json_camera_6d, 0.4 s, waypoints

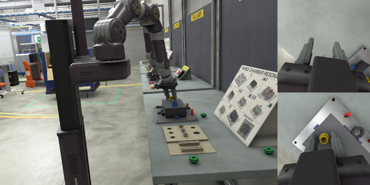R 194 27 1338, 29 82 50, 81 7 -58, 36. L 172 -60 1546, 40 81 42, 59 13 -80, 50. Base. Camera 410, -7 -98 -21
{"right": {"position": [0.194, 0.027, 1.338], "rotation": [0.511, -0.574, 0.639, 0.809, 0.071, -0.583], "gripper": 0.036}, "left": {"position": [0.172, -0.060, 1.546], "rotation": [0.707, -0.566, 0.424, 0.586, 0.132, -0.800], "gripper": 0.050}, "base": [0.000, 0.000, 0.000]}

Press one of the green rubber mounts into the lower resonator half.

{"right": {"position": [0.195, 0.013, 1.335], "rotation": [0.512, -0.572, 0.641, 0.809, 0.071, -0.583], "gripper": 0.036}, "left": {"position": [0.173, -0.063, 1.538], "rotation": [0.739, -0.562, 0.372, 0.528, 0.138, -0.838], "gripper": 0.053}, "base": [0.000, 0.000, 0.000]}
